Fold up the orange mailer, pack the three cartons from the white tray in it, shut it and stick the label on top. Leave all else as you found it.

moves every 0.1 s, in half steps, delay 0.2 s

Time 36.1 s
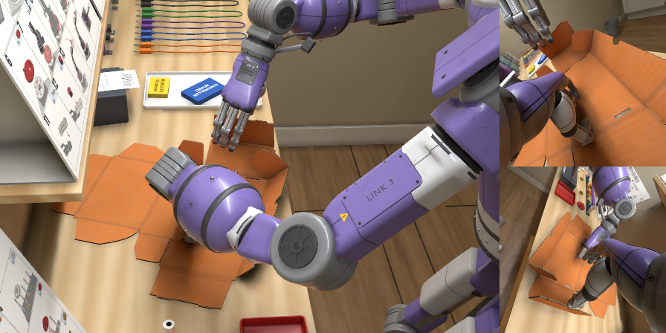C538 R505698532486597518461511408090t515495624i521600625m504600625r488602622e578658588 L488731497498600498475498403032t515486607i516421607m506456574r490460566e529672423

R506494479493538498500t500499500 Lt505506498
R504498478494538500500
R506502476494536500500
R507506478493536498500 Li497498506
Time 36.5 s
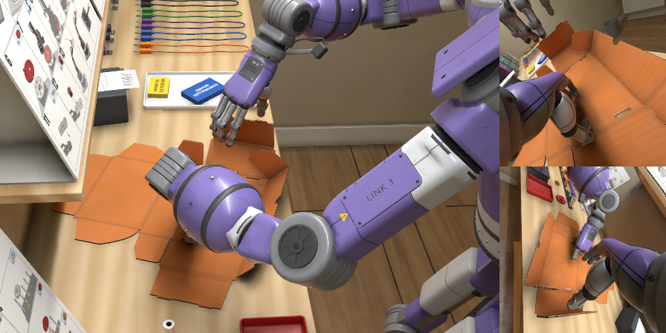C538 R507695529491598516437507423089t515495624i521598625m504598625r488599622e579660587 L488731497498600498475498403032t515486607i516421607m506456574r490460566e529672423

R507510478493538498500
R506512479494538500500
R507516481496538498500 Lt506506498
R507518483495538497500
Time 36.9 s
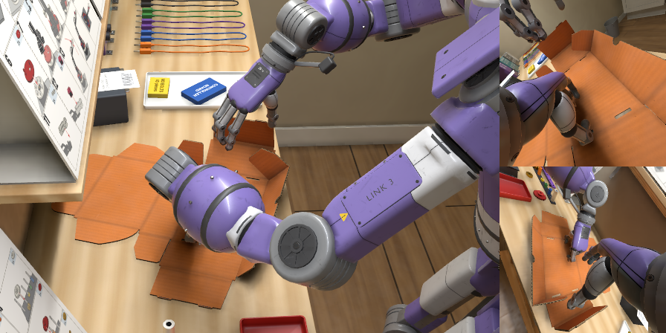C538 R510696524496599513418505443088t515495625i521598625m504598625r488599622e580664584 L488731497498600498475498403032t515486607i516422607m506456574r490460566e529672423

R508520485493536498500
R508522488494538500500
R506522489494538500500e507524478
R505524490496536498500
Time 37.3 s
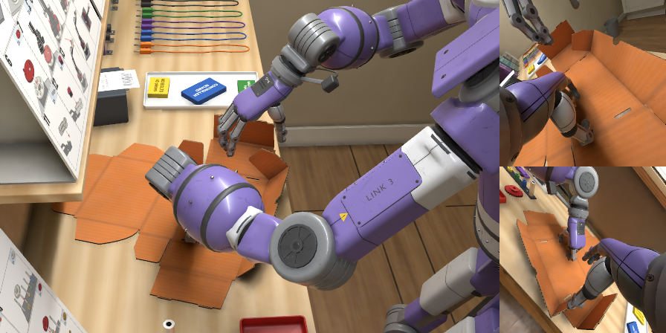C538 R512700520500600509406503467088t515495625i521598625m504598625r488599622e582671579 L488731497498600498475497403033t516486607i516422607m506456574r490460566e529672423

R505526493496536498500
R506526495494538500500
R505526496494538500500
R506528495496536498500
